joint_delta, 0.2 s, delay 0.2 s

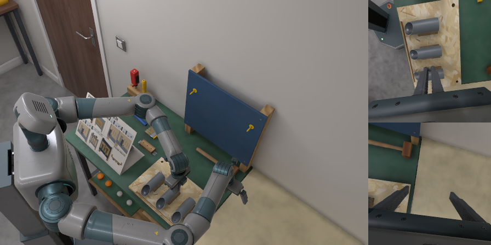R joints 87 36 -89 80 -107 75 15, 795 -254 1079, 34 -1 -94, 49 -85 19, 128. L joints 83 0 -94 84 -97 85 24, 564 -120 1000, 0 1 -100, 87 50 0, 10. Torso joints 835. Base. Camera 287 -787 2423, 25 58 -78, 94 -33 6

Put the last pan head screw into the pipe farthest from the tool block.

R500499500500500500500500 L449383469393460465515491 B500500500
